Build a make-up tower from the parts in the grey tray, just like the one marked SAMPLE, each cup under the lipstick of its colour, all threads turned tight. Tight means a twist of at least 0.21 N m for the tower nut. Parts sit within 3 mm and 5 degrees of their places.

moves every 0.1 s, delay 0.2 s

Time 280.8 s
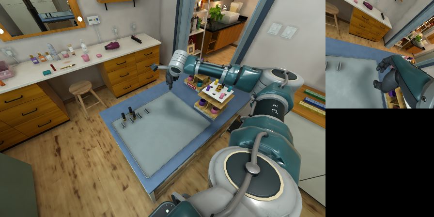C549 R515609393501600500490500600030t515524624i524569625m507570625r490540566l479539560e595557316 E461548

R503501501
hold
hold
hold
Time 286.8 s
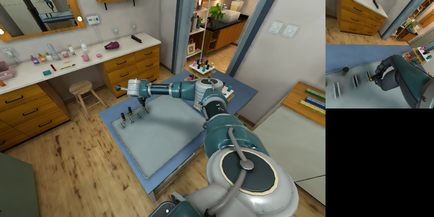C549 R477639392499600500517500599011t515533623i524557624m506561625r490542557l478542551e555574329 E461548

R539482515499494501500
R540482515500495501500
R541482513500495501500
R542482512500495501500
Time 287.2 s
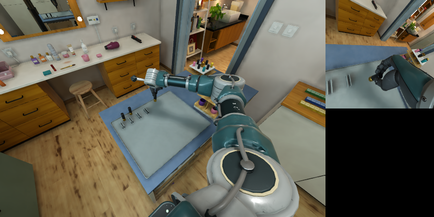C549 R496632402499600500513500599011t515533623i524557624m506561625r490542556l478542551e569569326 E461548

R543482511500495501500e497496502
R544483509500495500500e495496503
R545482509501496500500e495497503
R546483507501496501500
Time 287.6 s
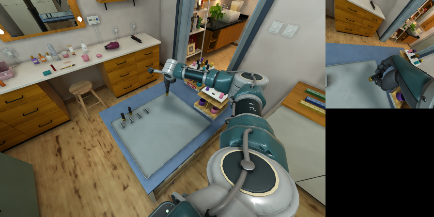C549 R517625410499600500509500600011t515533623i524557624m506561625r490542556l478542551e581563321 E461548

R548482506500496501500
R550483504500496500500
R551484503
R552484501500497500500
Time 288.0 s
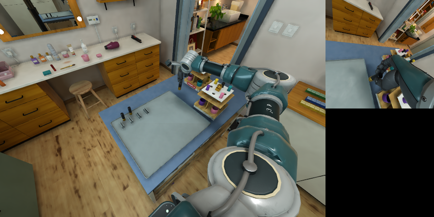C549 R541616415499600501505499600011t515533623i524557624m506561625r490542556l478542551e591558314 E461548

R552483500500497500500
R552483500501497500500
R553483500501497500500
R554483499
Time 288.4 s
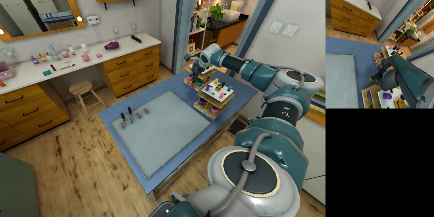C549 R560610416499600501502499600011t515533623i524557624m506561625r490542556l478542551e599554307 E461548

R555485499500498500500
R549494499500497500500
R538510499
R524521498501499500500
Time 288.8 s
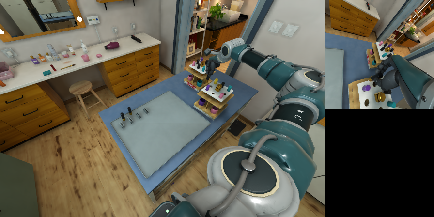C549 R583605416498600500498500600011t515533623i524557624m506561625r490542556l478542551e603552302 E461548

R511520498
R504513497
hold
R501501497
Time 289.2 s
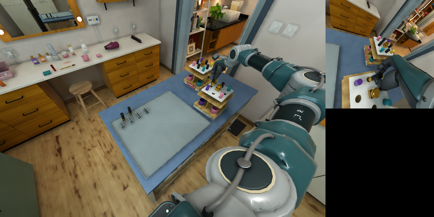C549 R587612416498600501497499600011t515533623i524557624m506561625r490542556l478542551e603552302 E461548

hold
hold
R500501497
R500503497501498499500
R500505497
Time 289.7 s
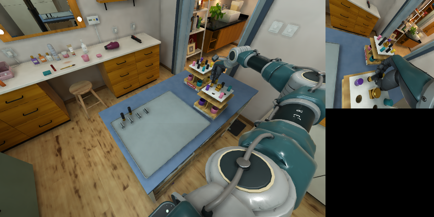C549 R587612416498600501497499600011t515533623i524557624m506561625r490542556l478542551e603552302 E461548

R501506497
R501506497
R502505497
R501505497
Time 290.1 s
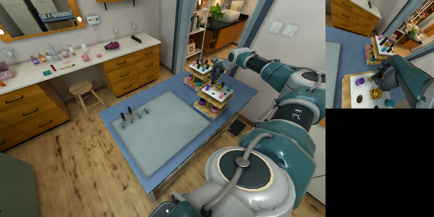C549 R587615416499600501496499600011t515533623i524557624m506561625r490542556l478542551e603552303 E461548

R501506497
R501506497
R502506496501500499500
R501506496
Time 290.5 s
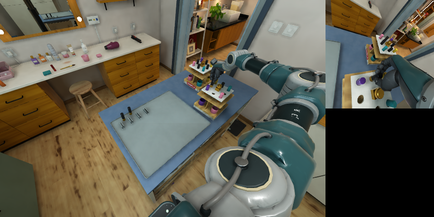C549 R587617416499600501495499600011t515533623i524557624m506561625r490542556l478542551e602552303 E461548

R501506497
R501506497
R501506497501500500500
R501506496
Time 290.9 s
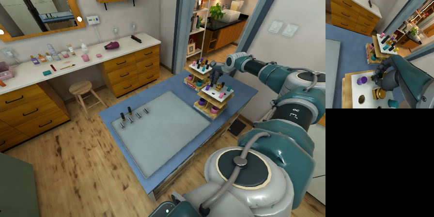C549 R587620416500600501495499600011t515533623i524557624m506561625r490542556l478542551e602553303 E461548

R501506496
R501505497502500499500
R501505497
R501506496
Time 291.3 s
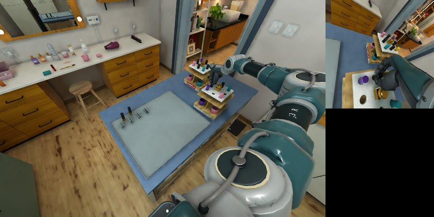C549 R587622416501600503495497600011t515533623i524557624m506561625r490542556l478542551e602553303 E461548

R501506496
R501504497t500516494i498493498m500489495r500501500
hold
R501499497
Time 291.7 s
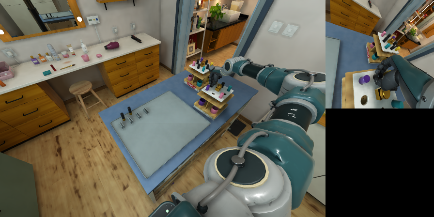C549 R587623416501600503495497600011t515534623i524557624m506561625r490542556l478542551e602553304 E461548

hold
R501500497
hold
hold
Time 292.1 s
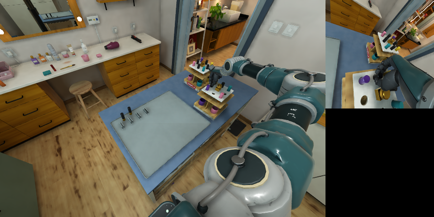C549 R587623416501600503495497600011t515533623i523557625m507561625r490543556l478542551e602553303 E461548

hold
R501499497t500509498i499497499m500494498
R501498497t501500500i500500501m500499500
Rt500499500i500501500m500501500
Rt500499500i500502500m500502500
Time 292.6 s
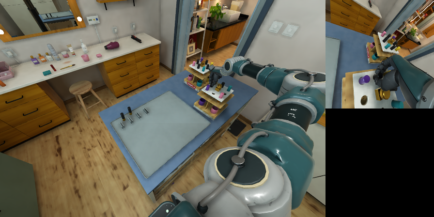C549 R587623416501600503495497600013t515532624i523558625m507562625r490543556l478542551e602553303 E461548

Rt500499499i500502499m500502499
Rt500498500i500503500m500503500
Rt500493500i500509500m500507500r500498503l500499501
Ri500509501m500505501r500497504l501498505
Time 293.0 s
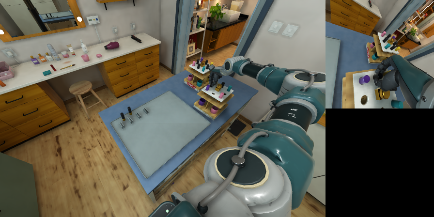C549 R587623416501600503495497600017t515530624i523560625m507564625r490543556l478542551e602553303 E461548

Rr500498507l500499504
R502501498m500501500l500499503
Ri500501500r500500504l500500502
Rt500500501
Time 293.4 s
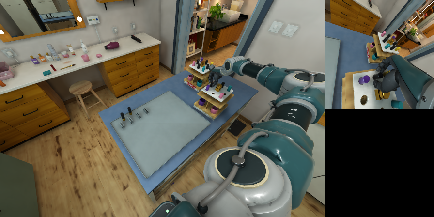C549 R587623416501600503495497600030t515524624i523569626m507570626r490540563l478540555e602553304 E461548

Rr500500502l500500502
Rr500500502
R501495497l500500502
R501488498
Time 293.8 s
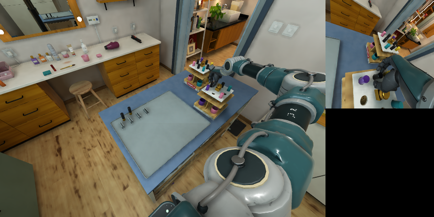C549 R587623416501600503495497600031t515524625i523569626m507570625r490540566l478540558e602553304 E461548

R498478497500501500500l501500501
R492469496500502500500
R479472493501503500500
R463488490501505500500l500499501
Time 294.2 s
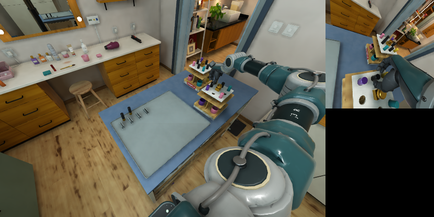C549 R585615416501600502497498600031t515524625i523569626m507570625r490540566l479540559e603552302 E461548

R451503488500506499500
R447509489500507500500
R447511489501507500500
R448512488501507500500
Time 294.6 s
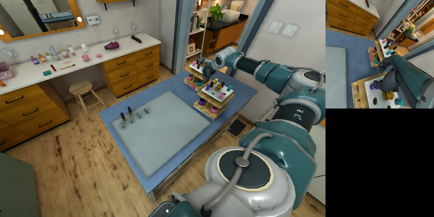C549 R564614412501600502506498600031t515524625i523569626m507570625r490540566l478539560e602552303 E461548

R448512487500507500500
R448512487500507501500
R448512487500506501500e451525540
R448512487500506500500e447526539
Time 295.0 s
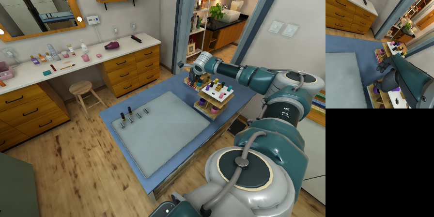C549 R544619408500600501514499599031t515524625i523569626m507570625r490540566l478539560e596557310 E461548

R446509487500506500500
R445512485500506500500
R443512484500505501500
R442511483500505501500
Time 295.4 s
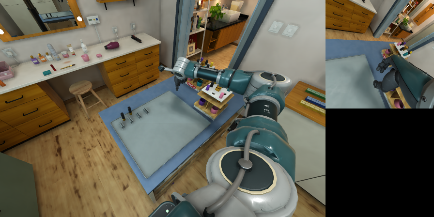C549 R522624404500600501524499597031t515524625i523569626m507570625r490540566l478539560e585563319 E461548

R441511482500504501500
R440511482500504501500e425522525
R439510480500503501500
R438508479500503501500
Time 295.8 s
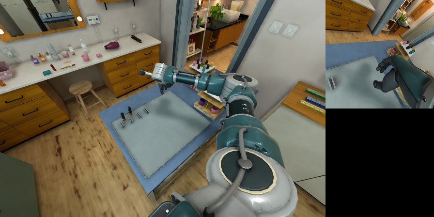C549 R500629400500600500533500594031t515524625i523569626m507570625r490540566l478539560e569569326 E461548

R436509477500502501500
R434508475500501502500
R432507473500500502500e413513501
R430506471500500503500e411510495
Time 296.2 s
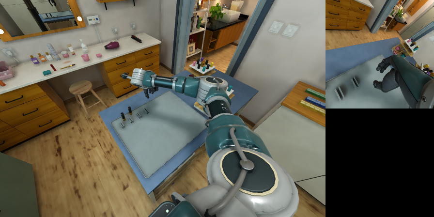C549 R475634395500600500543500590031t515524625i523569626m507570625r490540566l478539560e548575330 E461548

R428506468500499503500e407508489
R425508464499497504500
R429511462
R438518461500491505500
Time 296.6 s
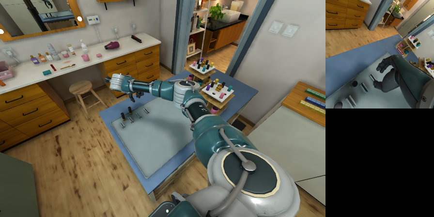C549 R456640392500600499551501586031t515524625i523569626m507570625r490540566l478539560e524578329 E461548

R450518462500489506500
R458510463499487507500
R461500462
R460492461
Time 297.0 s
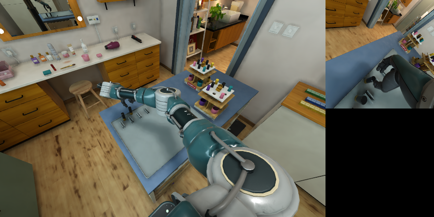C549 R449651391500600499555501584031t515524625i523569626m507570625r490540566l478539560e513583324 E461548

hold
R457486460
hold
R457489459
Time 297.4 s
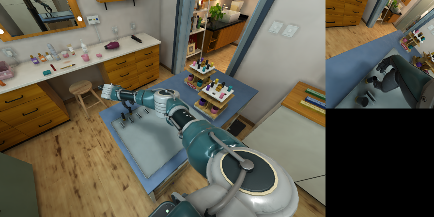C549 R448652391500600499555501584031t515524625i523569626m507570625r490540566l478539560e512583324 E461548

R454493457500485508500
R452498455
R453501456499485508500
R455499457t500507500i500494500m500494500
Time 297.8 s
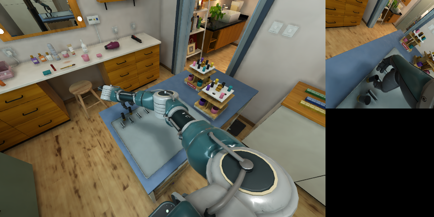C549 R446656390499600500555500584031t515524625i523569626m507570625r490540566l478539560e511585323 E461548

Rt500511500i500489500m500489500
R455487458t501505499i500498500m500498500
Rt501511497i500495498m499495498r500500498l501501498
Rt500501499i500498499m500499499r499500500l501500500
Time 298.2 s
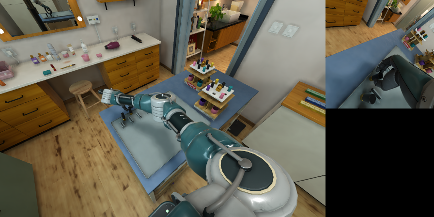C549 R447659390499600500556500583017t515531624i523563626m507564625r490540566l478539560e509586322 E461548

R453484457498483508500t500508498i500494499m500494499r500500499l500500499
Rt501513496i499492498m500490497r500500497l500500498
R454484457t501519493i499491497m499489496
Ri499493498r500500497l501501497
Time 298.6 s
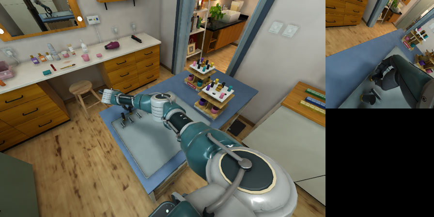C549 R447659390499600500555501583011t516534624i523558624m507563625r490540564l479539558e509586322 E461548

R455480458t500512496i499497499m499492497r500500497
R458474460499485507500t500511497l501501498
R467465463499487506500r500500497l500500498
R479458466499490506500l500500498
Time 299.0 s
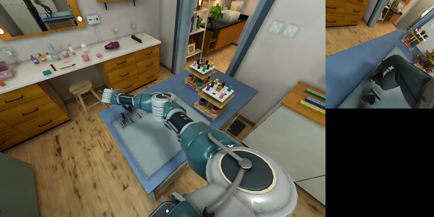C549 R448657390499600500556500583010t516535623i523557624m506563625r490540561l479540555e510586322 E461548

R496457471499493506500r500501497l500500498e495486504
R513465474500497505500t500513496i499496499m500491496l500501498e505489506
R525472477500500504500t500515495i499495499m500490496r500501498l500501498
R530477480499502504500t501517494i499494498m500489495r500501498
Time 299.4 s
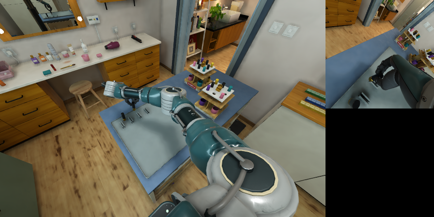C549 R459645391499600501562500578010t516535624i523557624m506563625r490541558l479540553e524581328 E461548

R533479483499503503500l500501499
R536481485499504503500r499501499
R539481487499505502500r499502499e508494502
R541481489499505502500
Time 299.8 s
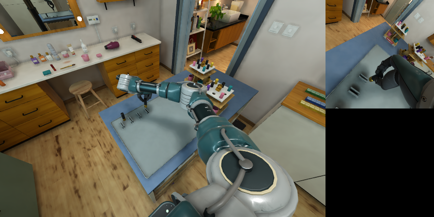C549 R480638392499600501574500568010t516535624i523557624m506563625r490542556l478542551e542579330 E461548

R542481491500506502500
R543483492500506501500t500514495i499497499m500490496
R544483493500507501500t499511496i500498499m500491496
R545483495500508501500
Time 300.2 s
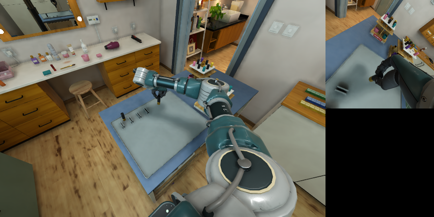C549 R503631392499600501583501555010t515535624i523557624m506563625r490543556l478542551e559575328 E461548

R546484496500508501500e502493501
R547484497500508501500
R548483498500509501500
R550484498499509500500
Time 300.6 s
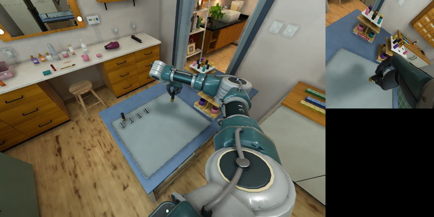C549 R525625394498600501591501542010t515535624i524557624m506563625r490543556l478542551e574569324 E461548

R550485499500509500500
R551485499500510500500
R551485499500510500500
R552485500500510501500
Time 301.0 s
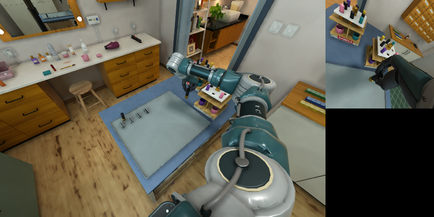C549 R550617395499600501597501524010t515535624i524557624m506563625r490543556l478542551e585564319 E461548

R553485501501510500500
R554485501501511500500
R554485500501511500500
R554486500501511500500
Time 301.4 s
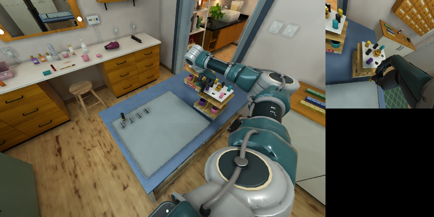C549 R570611396499600501599501510010t515535624i524557624m506563625r490543556l478542551e593559313 E461548

R554486500501511500500e479505517
R555487501501511500500
R548496501501509500500
R535513499500506500500
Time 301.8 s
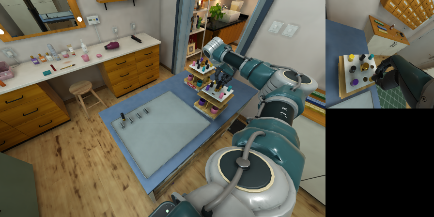C549 R595605397499600501600501492010t515535624i524557624m506563625r490543555l478542551e596555310 E461548

R520523498501504500500t500514496i499496499m500489496
R508522497t500516495m500488495
R501515497t500517494i499495498
R498507496t500514495i499497499m500489495
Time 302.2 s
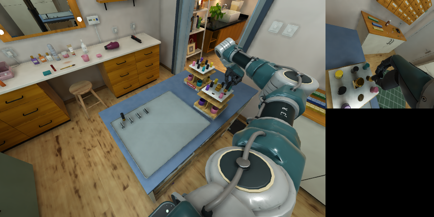C549 R604612397499600501599501486010t515535624i523557624m506563625r490543556l478542551e596556310 E461548

Rt500510496i499498499m500490496
hold
Rm499491496
R495503499500498500500t500511497
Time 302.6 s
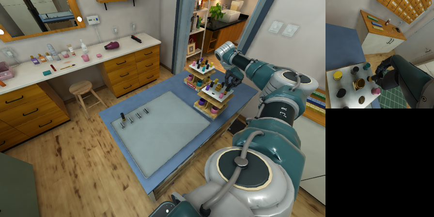C549 R604613397499600501599501486011t515534623i523557624m507563625r490543556l478542551e596556310 E461548

R495505500499498499500
R494506501498497498500
R493506500499497498500
R493507499
